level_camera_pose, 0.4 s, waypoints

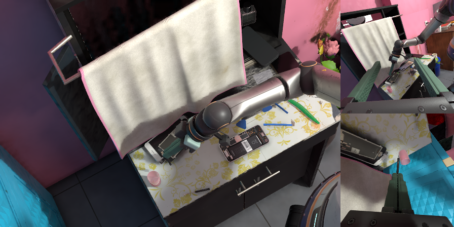R -171 1393 562, -62 78 -9, -15 -23 -96, 1. L -117 1168 245, 24 7 97, 94 24 -25, 80. Camera 1518, -11 89 44, 99 12 0
R457848391438578491485477404001 L471792311524507597594524475080

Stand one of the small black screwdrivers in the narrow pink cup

R444850381434575499502500400000
